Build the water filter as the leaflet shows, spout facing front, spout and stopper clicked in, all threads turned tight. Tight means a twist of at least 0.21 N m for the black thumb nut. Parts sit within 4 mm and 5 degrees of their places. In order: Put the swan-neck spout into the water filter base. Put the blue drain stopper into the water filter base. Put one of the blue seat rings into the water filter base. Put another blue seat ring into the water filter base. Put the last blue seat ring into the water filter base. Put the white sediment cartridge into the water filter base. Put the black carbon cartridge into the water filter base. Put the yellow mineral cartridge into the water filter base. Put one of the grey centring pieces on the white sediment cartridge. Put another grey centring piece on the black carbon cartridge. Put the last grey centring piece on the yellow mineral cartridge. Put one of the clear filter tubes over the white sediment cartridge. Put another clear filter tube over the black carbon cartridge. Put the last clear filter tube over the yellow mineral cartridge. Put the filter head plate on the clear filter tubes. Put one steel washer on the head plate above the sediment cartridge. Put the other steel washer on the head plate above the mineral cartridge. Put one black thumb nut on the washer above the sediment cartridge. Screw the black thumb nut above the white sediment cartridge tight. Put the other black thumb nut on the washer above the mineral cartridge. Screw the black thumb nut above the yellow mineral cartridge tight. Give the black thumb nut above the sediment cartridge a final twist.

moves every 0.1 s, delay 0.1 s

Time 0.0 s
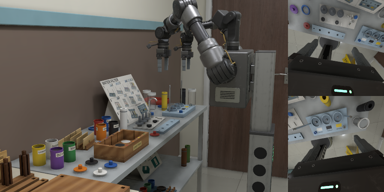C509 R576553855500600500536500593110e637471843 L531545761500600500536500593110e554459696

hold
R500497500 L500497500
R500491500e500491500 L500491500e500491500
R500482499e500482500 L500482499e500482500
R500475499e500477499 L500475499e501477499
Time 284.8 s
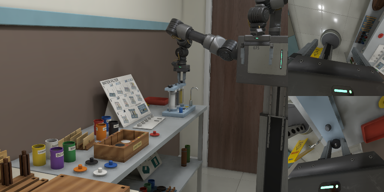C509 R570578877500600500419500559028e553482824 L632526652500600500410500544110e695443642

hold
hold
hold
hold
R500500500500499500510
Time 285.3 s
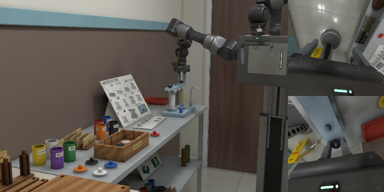C509 R570578877500600500418500558028e553482824 L632526652500600500410500544110e695443642

R500500500500500500508
R500500500500500500500
hold
hold
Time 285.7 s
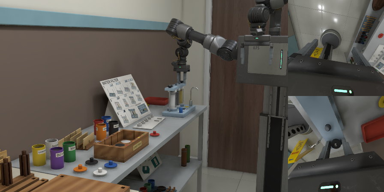C509 R570578877500600500418500557036e553482824 L632526652500600500410500544110e695443642

hold
R500493500
R500486500500499500500
R500479499500492500500
R500476498500483500504
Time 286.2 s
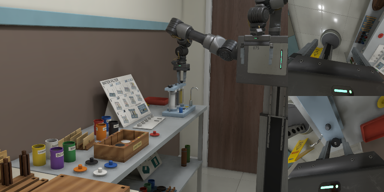C509 R570576877500600500418500557036e554481823 L631526652500600500410500544110e695443642

R499473496500475500500
R498472493500469500500e503483489
R496472490500467500500e504478485
R495473487500467500500e502481483
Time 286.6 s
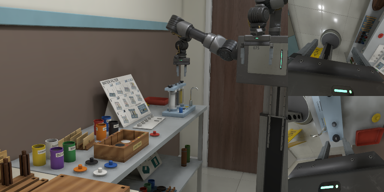C509 R569565875500600500403500526040e554475819 L632526652500600500410500544110e695443642

R494476483500467500500e502481480
R492479480500467500500e503480477
R490481477499466500500
R490484476499467500500e501485474
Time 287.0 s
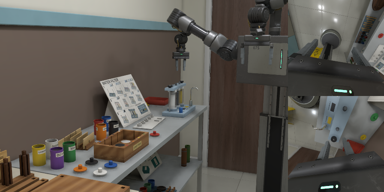C509 R567554868500600501403500477040e555467810 L632526652500600500410500544110e695443642

R489488475500467500500e502485472
R489490474500467500500e499490471
R489493473500467500500
R488495472500466500500
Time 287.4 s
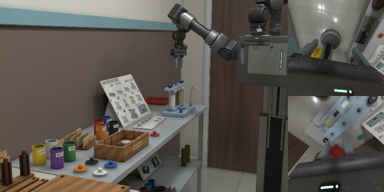C509 R562548858500600500425500433040e555461798 L632526652500600500410501544110e695443643

R488498471500466500500
R488501472499467500500e502493473
R489503472499467500500e504492475
R489505473500467500500e499499474
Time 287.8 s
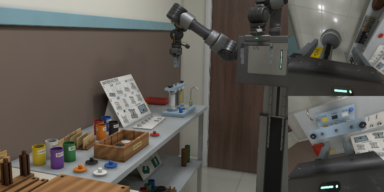C509 R557548846500600500467500406040e553461785 L631527651500600500410501544110e695443642

R489507473500467500500
R489510473500467500500
R489513475500467500500
R490515476500466500500
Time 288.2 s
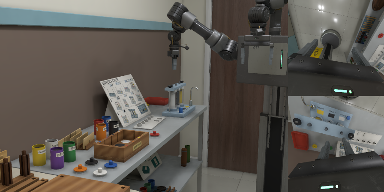C509 R552551834500600500515500401040e552462774 L632526652500600500410500544110e695443642

R491517477499466500500
R492519478499467500500
R492522481500467500500
R493524484500467500500
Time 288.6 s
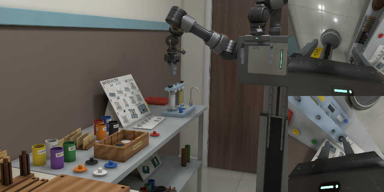C509 R548558824500600500561500421040e549469766 L632526652500600500410500544110e695443642

R494526487500467500500
R496527490500467500500
R498525493500470500500
R499522496499475500500
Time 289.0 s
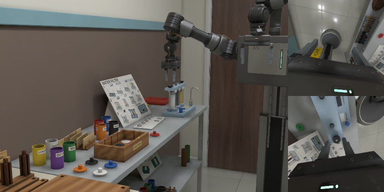C509 R546569818500600500591500459040e546478761 L631527651500600500410500544110e695443642

R499516498499482500500
R500511499500487501500
R500505500
R501502500500498500500
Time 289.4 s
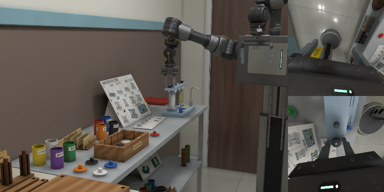C509 R545577817500600500599500488040e543483761 L631526652500600500410500544110e695443642

hold
hold
R500499500500500500492
hold
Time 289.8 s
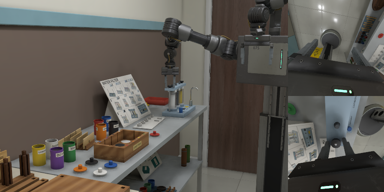C509 R545577817500600500599500490040e543484761 L632526652500600500410500544110e695443642

R500500500500500500492
R500500500500500500492
hold
hold
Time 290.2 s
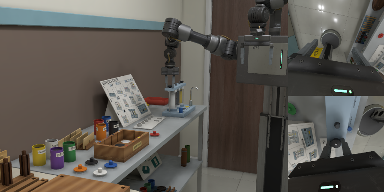C509 R545577817500600500599500490029e543484761 L632526652500600500410500544110e695443642

R500500500500500500492
hold
R500500500500504500492
R500500500500522500500
R500500500500541500500e502494502
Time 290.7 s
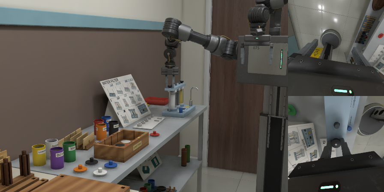C509 R545577817500600500599500484028e543484761 L632526652500600500410500544110e695443642

R500500500500551500500
R500500500500552500500
R500500500500552500500
R500500500500553500500
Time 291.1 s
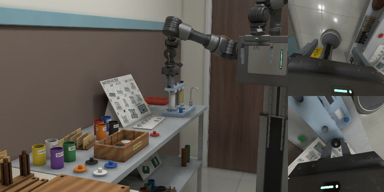C509 R545577817500600500563500422028e544482762 L632526652500600500410500544110e695443642

R500500500500552500500
R500500500500551500500
R500500500500545500500
R500500500500540500500
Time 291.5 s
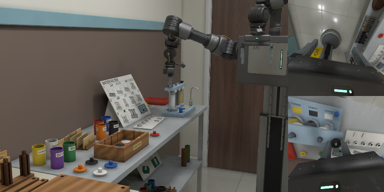C509 R545577817500600500492500400028e544481762 L632526652500600500410500544110e695443642

R500500500500536500500e502494502
R500500500500535500500
R500500500500535500500
R500500500500535500500
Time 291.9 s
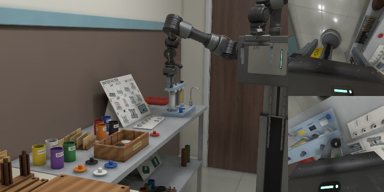C509 R545577817500600500442500418028e545479763 L632526652500600500410500544110e695443642

R500500500500535500500
R500500500500535500500
R500500500500536500500
R500500500500535500500
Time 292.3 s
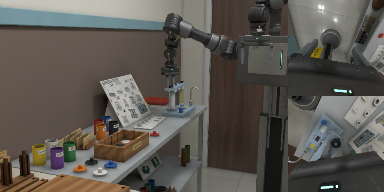C509 R545577817500600500410500457029e545478763 L632526652500600500410500544110e695443642

R500500500500527500500
R500500500500518500500
R500500500500513500500
R500500499500512500500
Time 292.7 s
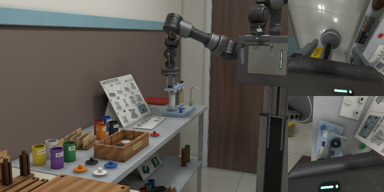C509 R545577817500600500400500491029e545478763 L632526652500600500410500544110e695443642

R500500499500512500500
R500500500500513500500
R500500500500521500500
R500500500500530500500
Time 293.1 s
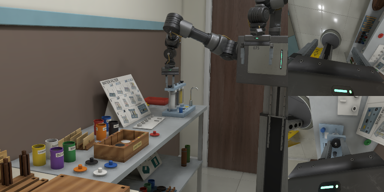C509 R545577817500600500401500510027e545477763 L632526652500600500410500544110e695443642

R500500500500535500500
R500500500500500500500
hold
hold
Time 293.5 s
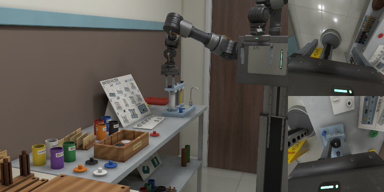C509 R545577817500600500404500528028e545477763 L632526652500600500410500544110e695443642

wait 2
R500500500500502500492
R500500500500507500500
R500500500500513500500
R500500500500511500500
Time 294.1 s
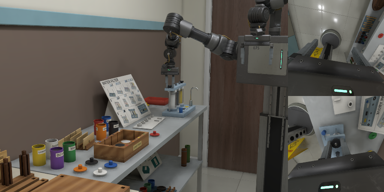C509 R545577817500600500405500530028e545477763 L632526652500600500410500544110e695443642

hold
hold
hold
hold
R500500500500501500514
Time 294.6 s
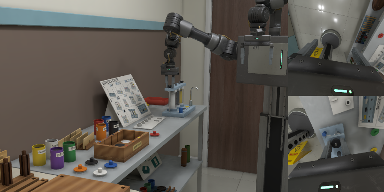C509 R545577817500600500407500538028e545477763 L632526652500600500410500544110e695443642

hold
hold
hold
hold
hold
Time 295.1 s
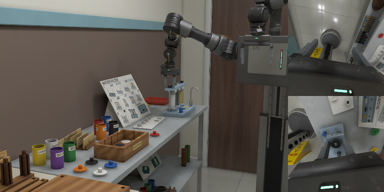C509 R545578817500600500408500538042e545477763 L632526652500600500410500544110e695443642

R501494500
R501487500
R500479500
R500471500
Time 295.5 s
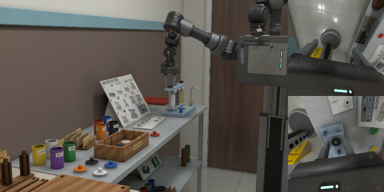C509 R545574817500600500408500539042e546475763 L631526652500600500410501544110e695443642

R498462501
R496458502
R492462504
R488470505
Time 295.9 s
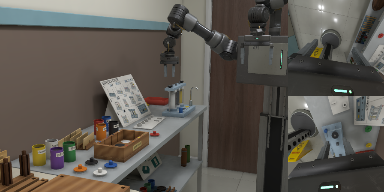C509 R544558817500600500408500538042e552466761 L632526651500600500410500544110e695443642

R487480506
R489488505
R494494503
hold
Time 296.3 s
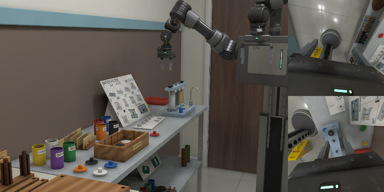C509 R539550820500600500408500538042e555460762 L631526652500600500410500544110e695443642

hold
hold
hold
hold
hold
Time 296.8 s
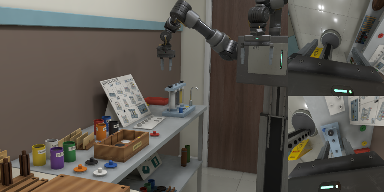C509 R539550820500600500408500538042e555460762 L632526651500600500410500544110e695443642

hold
hold
hold
hold
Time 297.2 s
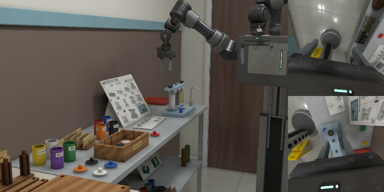C509 R539550820500600500408500538042e555460762 L632526652500600500410500544110e695443642

hold
hold
hold
hold
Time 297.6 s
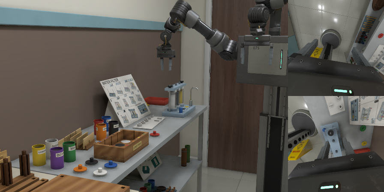C509 R539550820500600500408500538042e555460762 L632526652500600500410500544110e695443642

done
